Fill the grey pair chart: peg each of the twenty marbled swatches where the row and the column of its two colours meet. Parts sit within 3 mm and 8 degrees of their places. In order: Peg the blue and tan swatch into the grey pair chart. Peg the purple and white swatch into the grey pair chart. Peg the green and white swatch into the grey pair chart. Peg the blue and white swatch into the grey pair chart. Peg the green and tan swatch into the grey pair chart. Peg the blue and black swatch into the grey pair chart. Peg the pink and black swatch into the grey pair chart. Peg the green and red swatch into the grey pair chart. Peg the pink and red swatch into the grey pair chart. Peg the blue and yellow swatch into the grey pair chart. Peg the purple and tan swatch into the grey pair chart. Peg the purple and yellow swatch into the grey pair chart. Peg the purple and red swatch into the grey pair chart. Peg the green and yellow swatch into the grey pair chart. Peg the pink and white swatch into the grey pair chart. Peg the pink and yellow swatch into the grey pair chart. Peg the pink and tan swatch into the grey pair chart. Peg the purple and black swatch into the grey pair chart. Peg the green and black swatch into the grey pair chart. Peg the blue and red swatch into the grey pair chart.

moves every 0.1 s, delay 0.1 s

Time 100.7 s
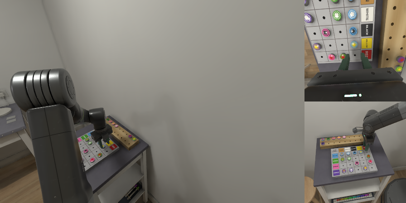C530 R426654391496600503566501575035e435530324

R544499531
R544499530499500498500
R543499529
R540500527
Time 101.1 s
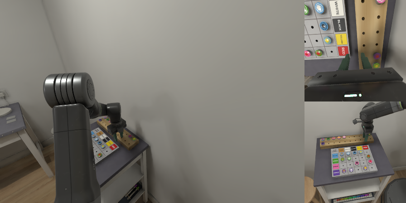C530 R445654405498600501566501575035e442535333

R531502521500500499500
R521503513499500498500
R510502506
hold
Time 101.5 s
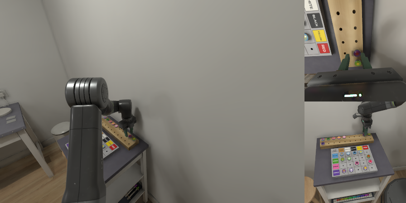C530 R458655414499600500566501575035e448541340

hold
hold
hold
R500507499
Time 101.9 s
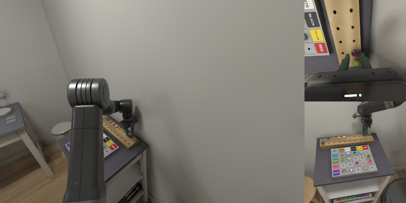C530 R459655415500600500566500575035e449541341

R500514499
R500515499
R500511499
R500506498
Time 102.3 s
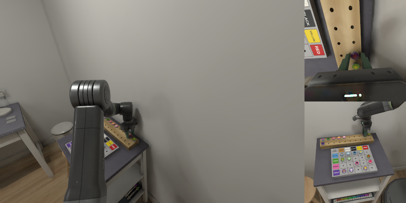C530 R459661415500600499566500575035e449544344

hold
hold
R500499499501500500465
R500499499
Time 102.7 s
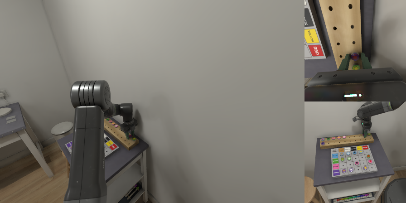C530 R459662415500600500566500575035e448544344

hold
hold
hold
hold
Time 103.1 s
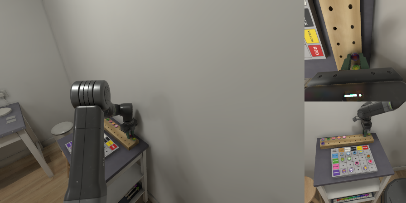C530 R459662415500600500566500575025e448544344

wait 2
R500490499
R498481497
R491477490
R482480481
R472486472
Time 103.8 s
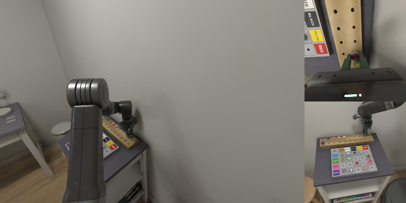C530 R456655412500600500566500575025e447538338

R464494465
R461498463
R462499462
R462499462
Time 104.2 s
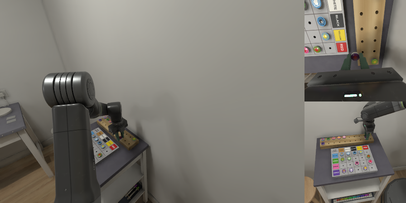C530 R443652400500600501566499575025e441533330

R461499462
R461499462
R462499462
R462499462
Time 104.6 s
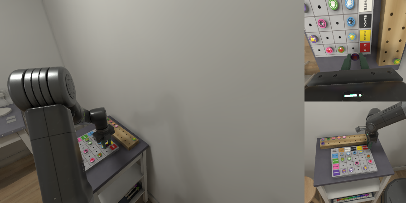C530 R427652384500600501566499575025e434528319

R462500463
R463501464
R466502466
R474506474
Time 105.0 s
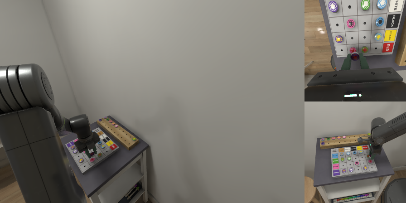C530 R410653369500600501566499575025e428524310

R484509484
R494507493
hold
hold
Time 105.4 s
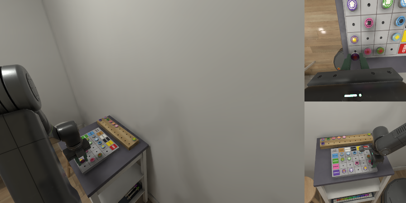C530 R403656361500600500566500575025e424525307

hold
R500499499
R500504499
R500511499
R501515499
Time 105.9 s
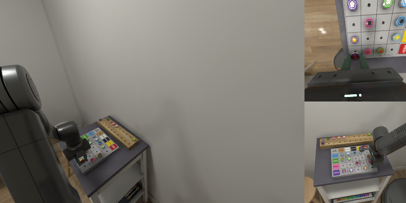C530 R402656361500600500566500575025e423525308

R501513500
R501510499
R500509499
R500507499
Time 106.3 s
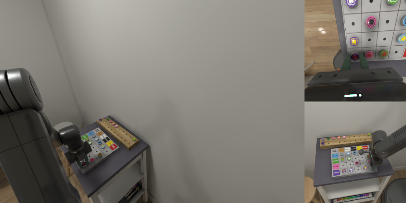C530 R403662361500600500566500575025e421527311

hold
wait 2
R500500499500500500510
hold
hold
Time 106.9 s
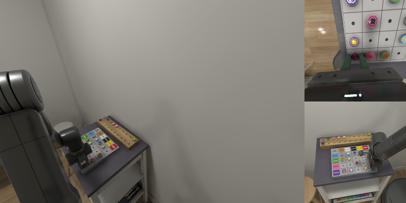C530 R402664361500600500566500575025e420528313

hold
hold
R501499499
R501495499
R501487499
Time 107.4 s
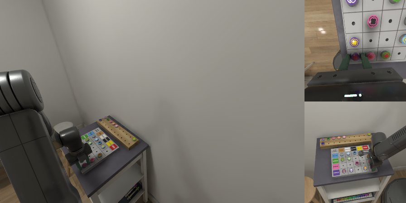C530 R402664361500600500566500575035e420528313

R505479503
R514475509
R525480517
R536489526
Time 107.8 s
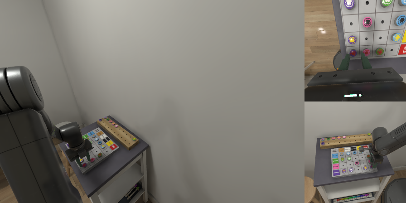C530 R405657363500600500566500575035e424525309

R542496531
R544499531
R544500531
R545500531
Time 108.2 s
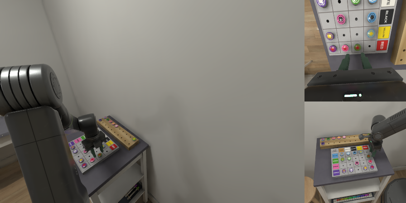C530 R422654375500600500566500575035e432526315

R545499531
R544499531
R544499531
R544500531
